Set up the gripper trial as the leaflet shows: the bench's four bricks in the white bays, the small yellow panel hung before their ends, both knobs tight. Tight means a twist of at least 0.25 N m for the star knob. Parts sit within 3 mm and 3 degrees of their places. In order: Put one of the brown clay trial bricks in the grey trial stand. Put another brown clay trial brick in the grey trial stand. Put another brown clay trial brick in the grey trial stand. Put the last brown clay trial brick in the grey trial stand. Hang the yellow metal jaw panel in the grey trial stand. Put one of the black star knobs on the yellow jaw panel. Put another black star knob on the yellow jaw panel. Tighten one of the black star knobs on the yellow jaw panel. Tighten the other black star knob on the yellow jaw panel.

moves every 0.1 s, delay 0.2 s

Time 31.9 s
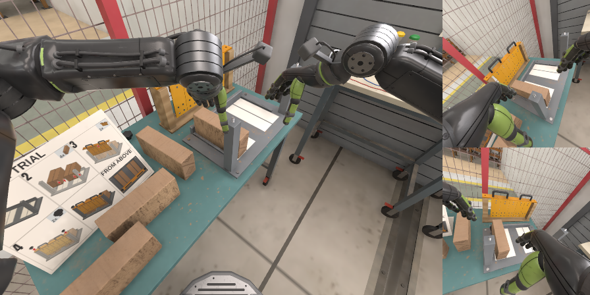C550 R534581354467594492480501598093t515493624i521601626m504601625r487601622l473598606e613554286 L496582346519598502520498402093t515508624i521399626m504399625r487399622l473404606e415536308 E500550

R454499500498515505500 L453499523499515504500
R454499500498516504500 L454499524499515505500
R454499500499516504500 L455498524499515505500e480504486
R454499500499516505500 L456499523499515505500e485504489
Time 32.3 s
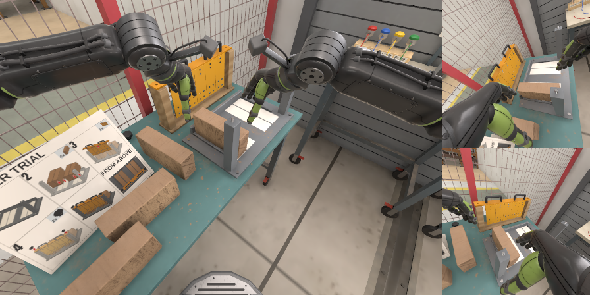C550 R515581355460592499504503600093t515493624i521601626m504601625r487601622l473598606e601553297 L476582357512599496496497400094t515508624i521399626m504399625r487399622l473402606e399540300 E500550

R454499499499516505500 L457499522499515505500e490503492
R454499499499516505500e450497519 L458499522499516505500
R454500499498516505500e448496516 L458499523499516504500
R454504500498515505500 L459502522499515504500
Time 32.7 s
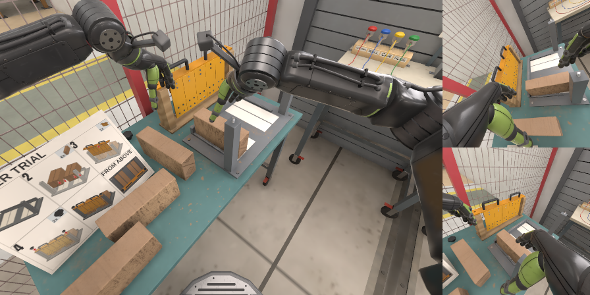C550 R494582356455589507528506596093t515493624i521601626m504601625r487601622l473598606e582553308 L456582367504600492474493404094t515508624i521399626m504399625r487399622l473402606e392541295 E500550

R455512500499515504500 L461508521499515505500
R462522500499513504500 L466518518499514505500
R470533500499510503500 L472530515499512504500
R482540500500506502500e477519498 L484538509500508503500
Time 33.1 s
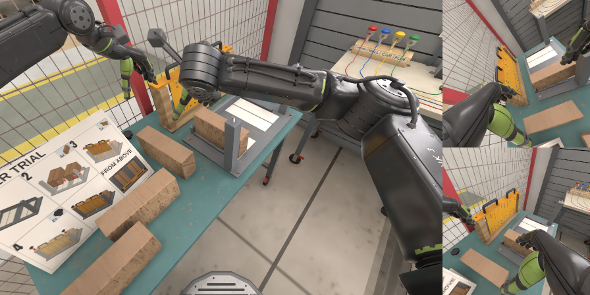C550 R474584357452586516549511587093t515493624i521601626m504601625r487601622l473598606e559553313 L438583378496599490453489413094t515508624i521399626m504399625r487399622l473402606e393544296 E500550

R490544499 L492544504
R497545499500501501500 L499546500501501502500
R498546499 L502548497
R499545500e494523495 L503548497e504520501
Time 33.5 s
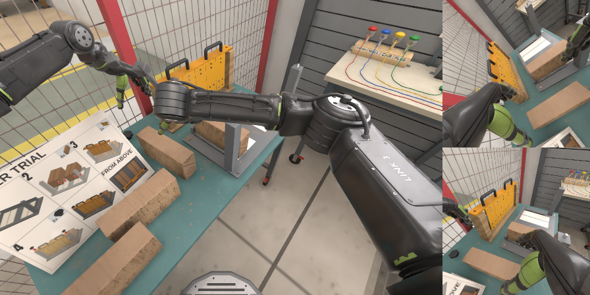C550 R465601358452585520557514581093t515493624i521601626m504601625r487601622l473598606e549562312 L430600383492599489443486419094t515508624i521399626m504399625r487399622l473402606e395552298 E500550

R499545500e494521494 L503547497500500500500e505519502
R499538500e494523493 L504539497
R499529500e494526491 L504530497
R500514500501500500500e496516494 L502515498
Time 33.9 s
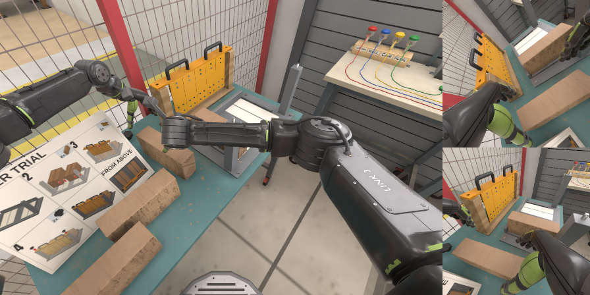C550 R463622358451585520558514580093t515493624i521601626m504601625r487601622l473598606e546572310 L430622382491599489442486419094t515508624i521399626m504399625r487399622l473402606e396561298 E500550

R501504499e498507497
hold
hold
R501499499
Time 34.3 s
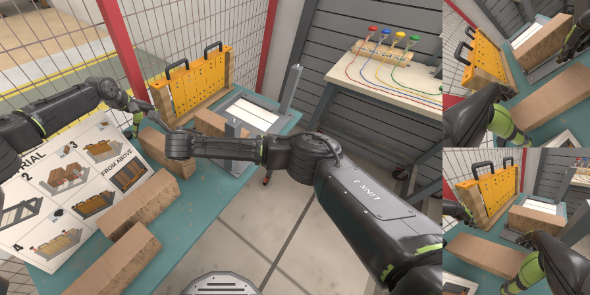C550 R463630359451585520558514581093t515493624i521601626m504601625r487601622l473598606e545579308 L431630382491599489442486419094t515508624i521399626m504399625r487399622l473402606e397564298 E500550

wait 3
R502499499 L502498499
R503499499 L503498499
hold
L502498499
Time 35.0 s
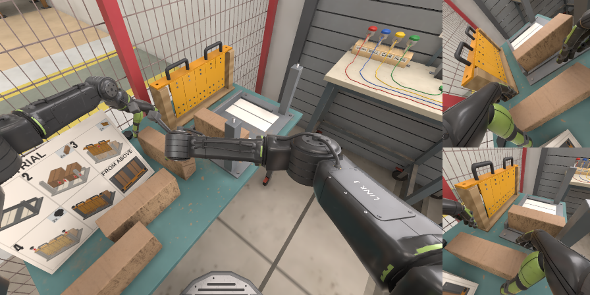C550 R463630359451585521558514581093t515493624i521601626m504601625r487601622l473598606e545580308 L431630382491599490442486419094t515508624i521399626m504399625r487399622l473402606e397564298 E500550

hold
hold
R499512502 L502512499
R498524504 L503524500
R499526502 L502527500
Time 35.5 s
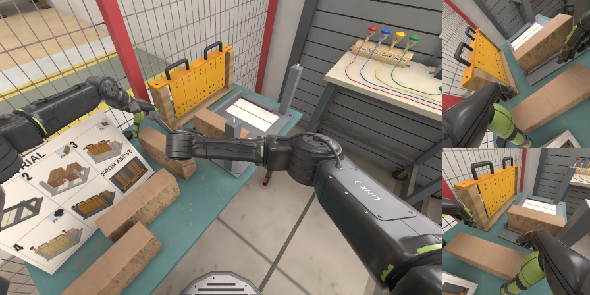C550 R463630359451585520558514581093t515493624i521601626m504601625r487601622l473598606e546580308 L431630382491599490442486419094t515508624i521399626m504399625r487399622l473402606e397564298 E500550

R500521500 L501521500
R501519499 L502519498
R502517498e496515492 L501516498
R502510498e497512494 L500510498
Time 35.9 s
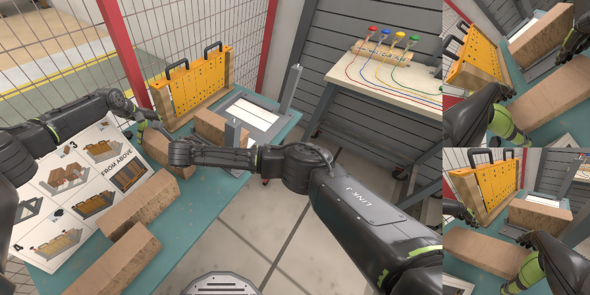C550 R462641360451585520558514581093t515493624i521601626m504601625r487601622l473598606e543585305 L432641382491599489442486419094t515508624i521399626m504399625r487399622l473402606e400570299 E500550

hold
hold
hold
R501499499t500506501i500496500m500495500r500496500l500495502 Lt500495500i500505500m500505500r500504500l499505502
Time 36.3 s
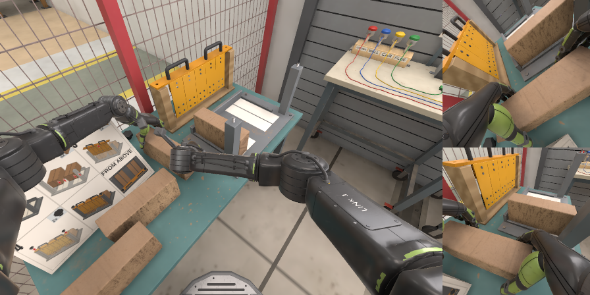C550 R462646360451585521558514581093t515493624i521601626m504601625r487601622l473598606e542589303 L432646382491599490442486419094t515508624i521399626m504399625r487399622l473402606e402573299 E500550

L501499499
R501500499t500505500l500495502 L501500499t500495500m500505500r500504500l500505502
R501501499t500503500i500497500m500495500r500496500l499494501 Lt500496500i500503500m500505500r500504500l500506501
Rt500502500l499496500 L501500498t500495500i500504500m500505500r500504500l500504500
R501500499t500504500i500497500m500495500r500496500l499498500 Lm500505500r500504500l499500500
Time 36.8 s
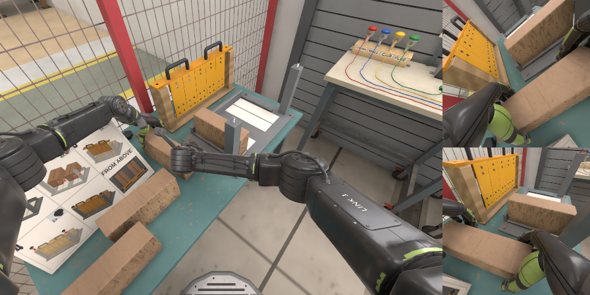C550 R462646360451585521558514581083t515499625i521596626m504596625r487598622l473590609e542589303 L432646382491599490442486419083t515502624i521404626m504404625r487403622l473410609e402573299 E500550

R501500499i500497500m500495500r500496500l499502499 L501500498t500496500i500503500m500505500r500504500l499495499
Rm500495500r500496500l499503498 L500501498t500496500i500504500m500505500r500504500
R501500499t500503500i500497500m500495500r500496500l499503498 Lt500496500m500505500r500504500
Rt500503500m500500499r500496500l499508498 L501500499t500496500i500504500m500505500r500504500
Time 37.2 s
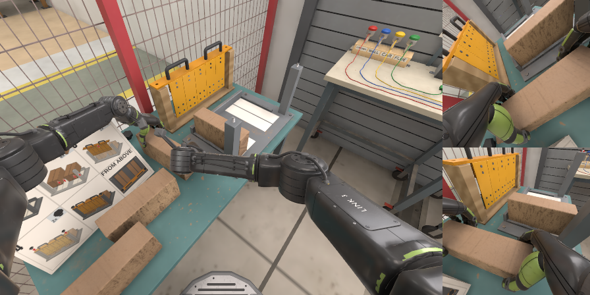C550 R462647360451585521558514581074t515503625i521593626m504591625r487593622l473583611e542589303 L432646382491599490442486419073t515498624i521408626m504410625r487408622l473413610e402573299 E500550

R501500498t500500499i500497500m500501500r500496500 Lt500501500i500504500m500501500r500505500
R501501498t500498500r500501500 L502500498t500501500r500505500
Ri500497500 Li500504500m500499500r500505500
R500499499 Li500504500r500505500
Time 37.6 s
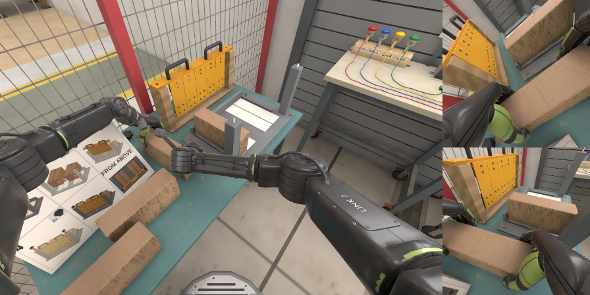C550 R462647360451585521558513581069t515505625i521590626m504590625r487589622l472588610e542590303 L432647383491599490442486419067t515496624i521413626m504414625r487413622l472410609e402573299 E500550

Rt500501500i500502500 Lt500498500i500499500m500501500r501500500l500501500
Rt501515500i500495500m500496500r500499500 Lt501483500i500506500m500505500r501502500
Rt502530497i500487499m500492499r500497500l500499500 L500499498t502469497i500513499m500508499r500503499l500502501
Rt502537494i500481499m500489499r500495500l500498501 Lt503461494i500520498m500511498r500506499l500503501
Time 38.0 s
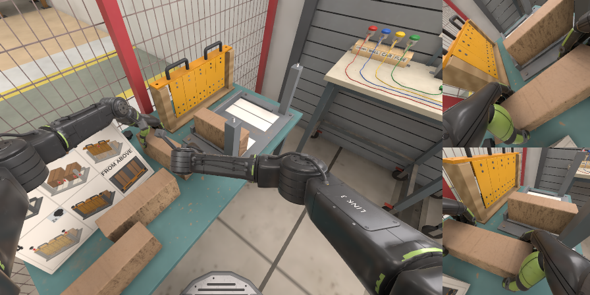C550 R462648360451585521558514580071t515503625i521589626m504590625r487590622l472590609e542590303 L432647382491599490442486419067t515497624i521415626m504414625r487416622l472411609e402574299 E500550

Rt502532494i499480498m500488498r501494500
Rt502534492i499476497m500483497l500498501 Lt502463493i500522497m500514498l500501500
Rr501494500l501499500 L501499499500500501500
R502498499499500501500m500484498r500494500
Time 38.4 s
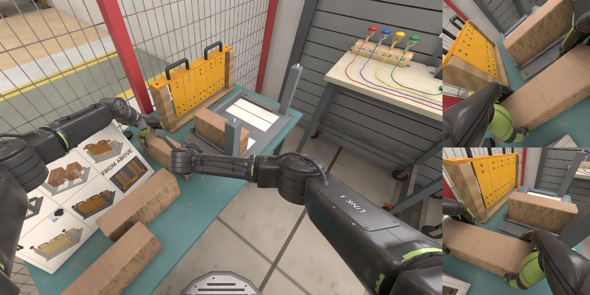C550 R462648360452585521558513581062t515511625i521587625m504589625r487590622l472589609e541590303 L432647382491599490442487420062t515492624i521415626m504415625r487415621l472414610e402574299 E500550

R501498499t502535493i500478498l500501500 Ll500501500
hold
hold
R502497500 L502497500
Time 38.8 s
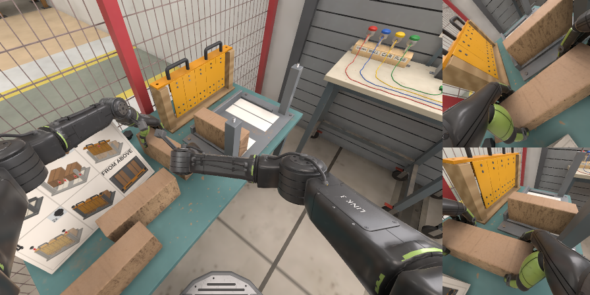C550 R462648361452585521558513580062t515510624i521587625m504588625r487589622l473586610e542590303 L432647382491599490442487420062t515492624i521415626m504415626r487415621l472414610e402574299 E500550

R503495501 L503496501
R503493502 L503493502
R504490502 L504490502
R504485503 L504486503
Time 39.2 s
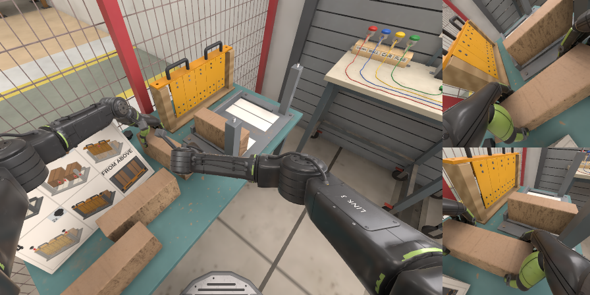C550 R463647361452585521558513580062t515510624i521586625m504588625r487589622l472587610e542590303 L432647382491599490442486420062t515492624i521416626m504415626r487415621l472414610e403574299 E500550

R504479503 L504480503
R503471500 L504470502
R503461497 L504460500t501462492m500513497r500505500e497483504
R502453496 L503446499e495478503
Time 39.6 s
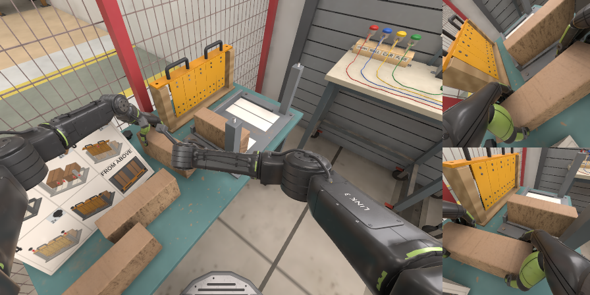C550 R464644361451585520558515580062t513511624i521586626m503588626r487589622l472587610e544588302 L433645382490599489442485420062t517492624i521415626m504415626r487416621l472414610e403572298 E500550

R502450497t505535492m502485497 L503441498e495477502
R502448498 L503439500e498476504
R502444499e500469511 L503440500e499476505
R502442499e499461512 L503438500e501475504
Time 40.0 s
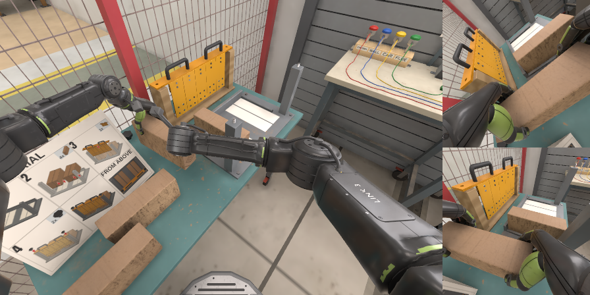C550 R464627361451585520558514580062t513511624i521587626m503588626r487589622l472587610e546582305 L433628382490599490442486420062t516491624i521415626m504415626r487415622l472414610e399565297 E500550

R502442499e499457511 L503437498e503475504
R503443498e497457509 L504437497e503476504
R503442498e498454506 L504437497500500499500e508474505
R503441499e497453503 L504437498e511472506
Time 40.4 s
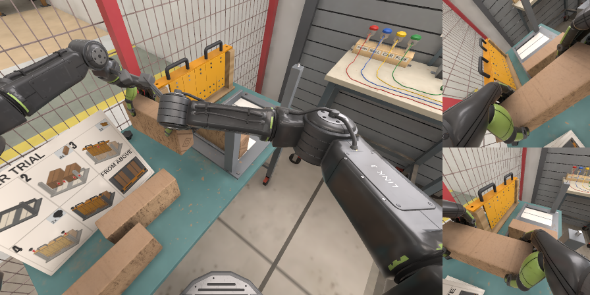C550 R464602360451585520558514581062t514511624i521587626m504588626r487589622l472587610e548563311 L433602382490599490442486420062t516491624i521415626m504415626r487415622l472414610e397552297 E500550

R503440500e497454500 L504437498
R504441500e495459498 L505437498501500500500
R508444501501500500500e496472498 L508439497
R520450503502499499500t506535492e510481498 L519446498502498499500
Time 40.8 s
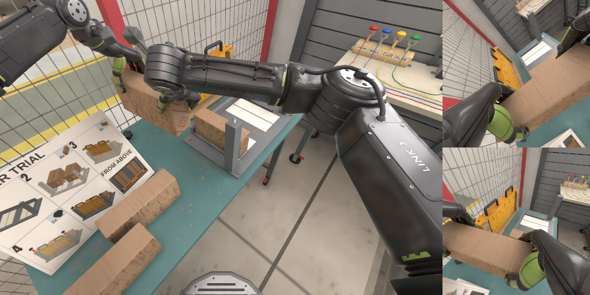C550 R464582361451585520557514581061t514511624i521587626m504588626r487589622l472587610e548548312 L433583383491599489442486420061t516491624i521415626m504415626r487415622l472414610e398544298 E500550

R535460506503497499500e525486499 L533455500503497499500
R547475509504496498500e536494499 L544471501504496498500
R552486510504496498500e540501498 L549482501505496498500
R546493508504497498500e537502496 L544490500504496498500
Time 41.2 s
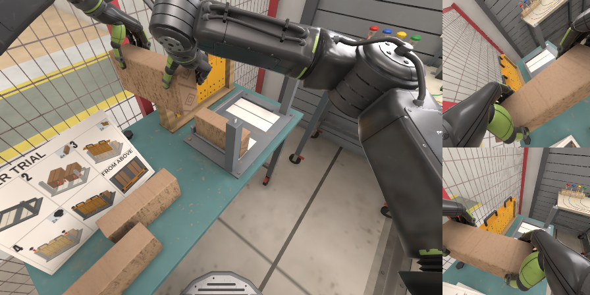C550 R474565363452585520554511583061t514511624i521586626m504588626r487589622l472587610e555538311 L442566384492599492445489417061t515491624i521415626m504415626r487415622l472414610e404535300 E500550

R535494506504497499500e528503496 L533490500503497498500
R518494502e513502498 L517490498
Re502501500 L505490496
hold
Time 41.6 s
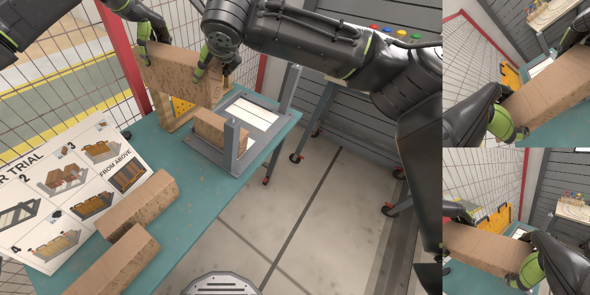C550 R489564366453586521550506586061t514511624i521586626m504588626r487589622l472587610e569539309 L456565385495600495449494414061t516491624i521415626m504415626r487415622l472414610e407534302 E500550

hold
L503490497501500500500
B504498499
R505493499 B510494496
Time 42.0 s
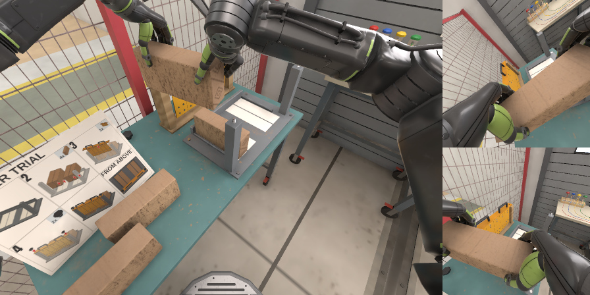C550 R490565366453586521550506586061t514511624i521586626m504588626r487589622l472587610e572540309 L457565385496600496449494414061t516491624i521415626m504415626r487415622l472414610e409534302 E500550

B517490494
B525486492
Rt507536492 B531483490
B537480487
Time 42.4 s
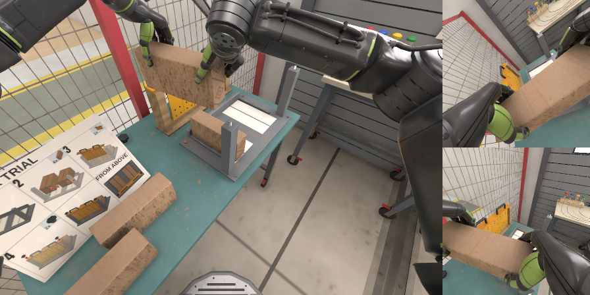C550 R490564367453586521550506586061t514510624i521586626m504588625r487589622l472587610e572540309 L457565386496600496449494414061t516491624i521415626m504415626r487415622l472414610e409534303 E500550

B541477486
B545475485
B547474484
R503493498501501500500 B549473483
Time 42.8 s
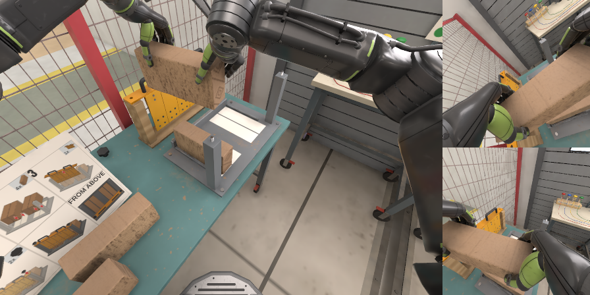C550 R490565366453586521550506586061t514510624i521586626m504588625r487589622l472587610e570540307 L457566386495600496449494414061t516491624i521415626m504415626r487415622l472414610e408534300 E500550

B550472484
B550472484
L503489496 B549473484
B546474484
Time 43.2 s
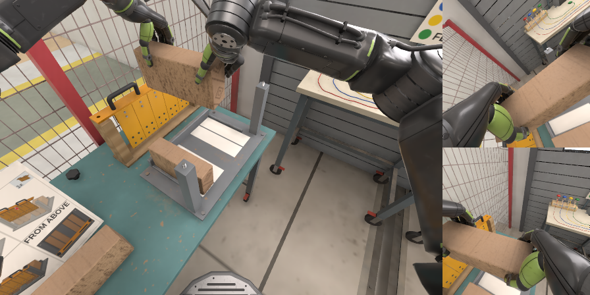C550 R490565366453586521550506586061t514510624i521586626m504588626r487589622l472587610e572540309 L457565385495600496449494414061t516491624i521415626m504415626r487415622l472414610e408534302 E500550

B543476485
B539478487
B533482489
B527485491
